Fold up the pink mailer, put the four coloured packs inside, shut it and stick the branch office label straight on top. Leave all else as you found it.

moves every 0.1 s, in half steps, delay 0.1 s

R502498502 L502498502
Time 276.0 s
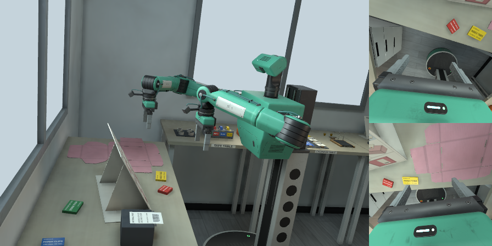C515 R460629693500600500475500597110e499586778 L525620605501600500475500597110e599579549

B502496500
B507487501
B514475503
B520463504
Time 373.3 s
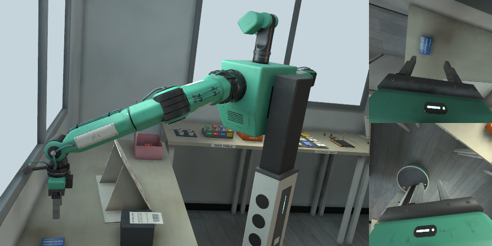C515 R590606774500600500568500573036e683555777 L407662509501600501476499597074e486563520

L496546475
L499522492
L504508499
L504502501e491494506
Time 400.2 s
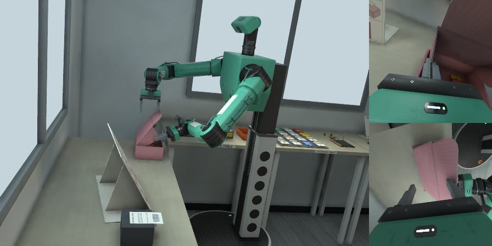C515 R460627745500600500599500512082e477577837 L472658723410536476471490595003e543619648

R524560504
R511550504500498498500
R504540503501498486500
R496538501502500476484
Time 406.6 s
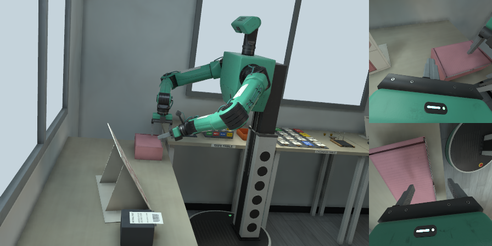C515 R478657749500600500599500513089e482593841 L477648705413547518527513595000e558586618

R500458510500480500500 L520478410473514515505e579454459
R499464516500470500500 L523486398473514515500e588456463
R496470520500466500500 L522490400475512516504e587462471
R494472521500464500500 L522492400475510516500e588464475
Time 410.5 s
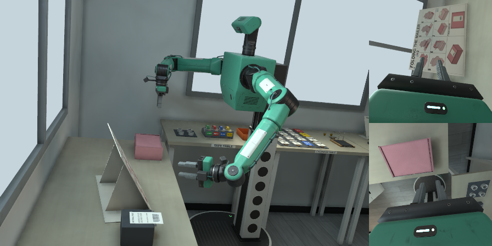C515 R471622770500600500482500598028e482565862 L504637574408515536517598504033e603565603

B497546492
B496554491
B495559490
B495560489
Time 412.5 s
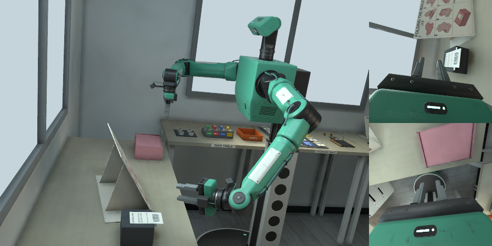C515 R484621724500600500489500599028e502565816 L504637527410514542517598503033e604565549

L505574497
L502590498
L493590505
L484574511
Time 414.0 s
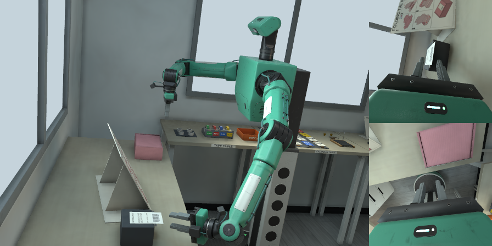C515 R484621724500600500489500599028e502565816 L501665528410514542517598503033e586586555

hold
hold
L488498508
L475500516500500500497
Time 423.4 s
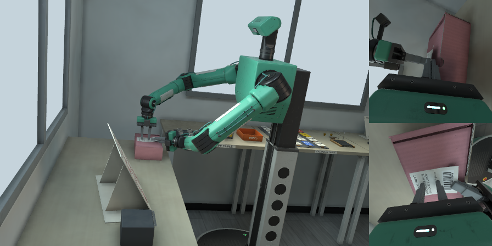C515 R456665744501600495599500514029e509587820 L471664747412515546518598502008e532623635

hold
L507500497
L520498489
L538494481500500498504
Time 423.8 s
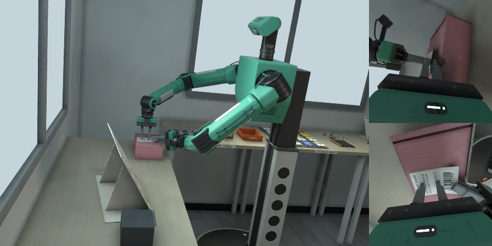C515 R456665744501600495599500514029e509587820 L471664746412514546517599502008e532623635

L552488473
R504512499 L561482468500500500512e511502461
R506498499 L569470468e509500459
R510484500 L575460469500500500511e513500460
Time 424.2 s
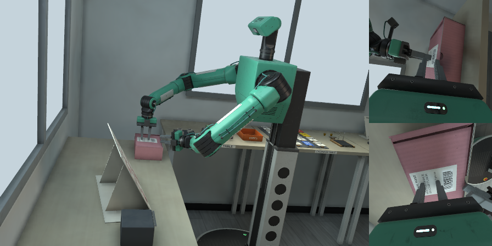C515 R456666744500600495599500514029e509587820 L482661742412515546517598502023e534625628

R528478501 L578454472e515502462
R546480504 L576456473502500502506e516502468
R548498505 L565464477e515502474
R534512504 L544474484e509500483
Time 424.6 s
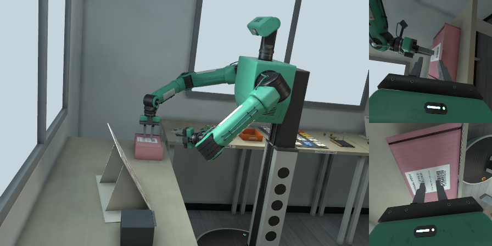C515 R461663744500600495599500514028e511586824 L497653735412515546517598502040e538625620

R518522501 L520488489
R506522501 L507496495500500500500
R500512500
R502508500
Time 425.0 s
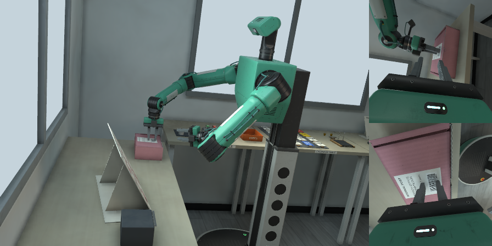C515 R466666745500600494599501514028e512587826 L503650733412514546517599502040e539625618

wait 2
L500498500
hold
L500498502
hold
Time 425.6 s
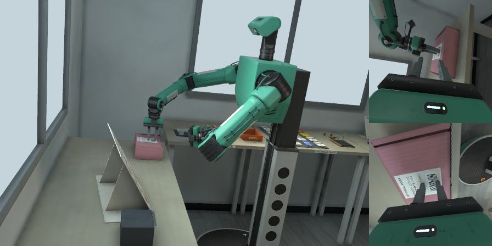C515 R466666745500600494599501514028e512587826 L503650733412514546517599502040e539625618

hold
hold
R502484500 L502490498500500500520
R502458502500500498510 L502480498500500500540
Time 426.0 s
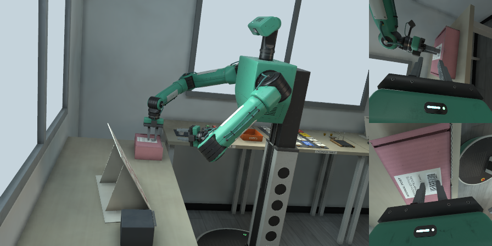C515 R466666745500600495599501514028e512587826 L503649734412514546517599502040e539625618

R499428516 L502474498
R501416537500500500529 L504474499500500500531
R500430567e524456549 L504474499
R500454589500500500528 L502478500
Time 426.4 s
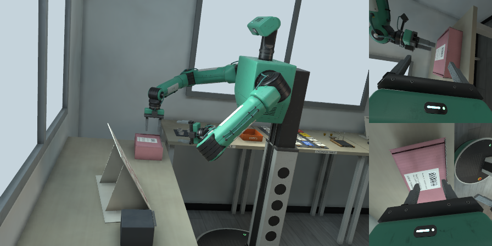C515 R465650753500600495599500514063e515579834 L503644734413514546517598502100e538624617

R498466599 L500486500
R497470597500500498516
R498474579
R500480557
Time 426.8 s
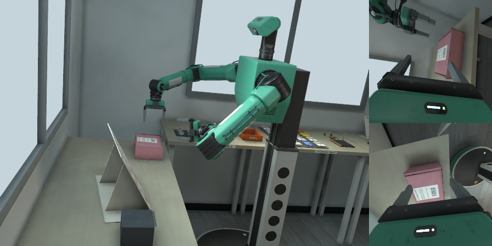C515 R464644772501600494599500514100e523575844 L503642734412515546517598502100e537623617

R501488531
hold
hold
hold
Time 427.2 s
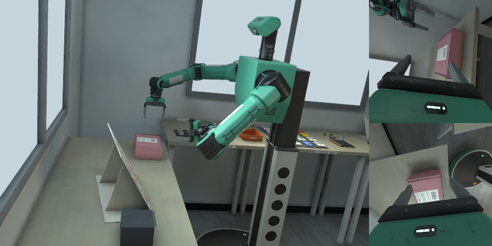C515 R464643778501600494599500514100e527573848 L503642734412514546517598502100e537623617

hold
hold
R503498494 L504498499
L505498497
R503498494
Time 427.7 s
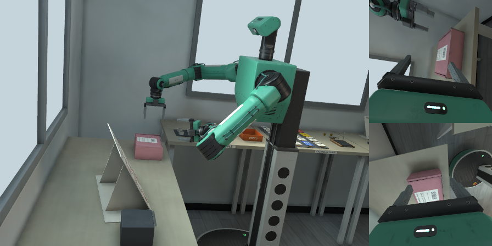C515 R464643778501600495599500514100e527573848 L503642734412514546517598502100e537623617

hold
hold
hold
hold
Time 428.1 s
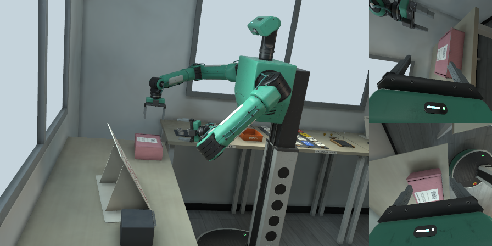C515 R464643777501600495599500514100e527573847 L503642734412514546517598502100e538624617

hold
hold
hold
hold
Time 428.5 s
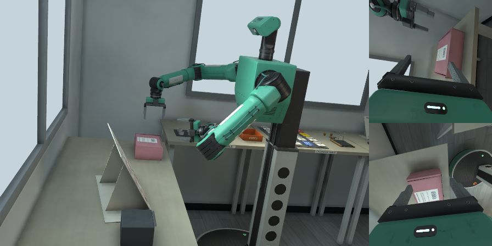C515 R464643777501600495599500514100e527573847 L503642734412514546517598502100e538624617

hold
hold
hold
hold
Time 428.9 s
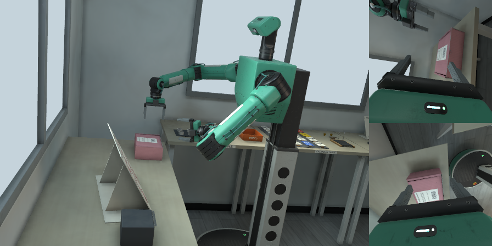C515 R464643777501600495599500514100e527573847 L503642734412514546517598502100e538624617

done
